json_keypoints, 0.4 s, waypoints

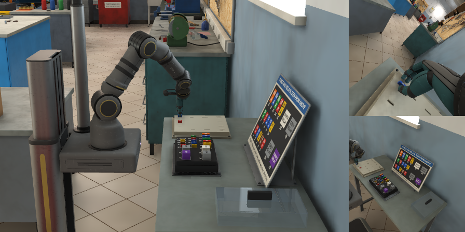R 342 367 18, 0 0 -100, 1 100 0, 16, tips 12 26 104, 20 54 105, 5 54 105. Base. Camera 313 -1685 681, 0 95 -31, 100 0 1
{"arm": {"points": [342.5, 367.5, 137.7, 342.3, 349.6, 17.7, 342.5, 385.3, 17.7], "thumb": [12.4, 25.6, 104.1], "index": [19.8, 53.8, 105.4], "middle": [5.0, 53.8, 104.8]}, "base": [0.0, 0.0, 0.000]}

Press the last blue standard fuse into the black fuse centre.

{"arm": {"points": [342.4, 367.7, 136.0, 342.2, 353.9, 16.0, 342.4, 381.5, 16.0], "thumb": [12.4, 29.6, 104.1], "index": [19.8, 48.6, 105.4], "middle": [5.0, 49.8, 104.8]}}
